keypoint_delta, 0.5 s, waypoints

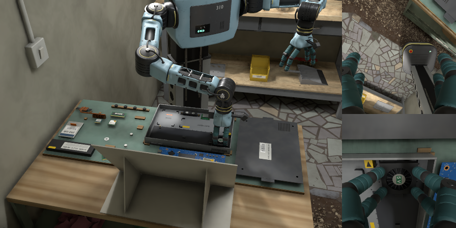R 169 876 996, 0 100 0, -22 0 -97, 39, tips 19 -28 131, 19 28 131, -19 28 131, -19 -28 131. L 509 706 1264, 0 100 0, -93 0 -36, 112, tips 19 66 131, 19 -66 131, -19 -66 131, -19 66 131. Base. Camera 925, -2 60 80, 100 3 0

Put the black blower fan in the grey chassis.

R501504500495501487502501516t500505499i500492498m500491498r500508498 L500500500500500500500500500 B500500500
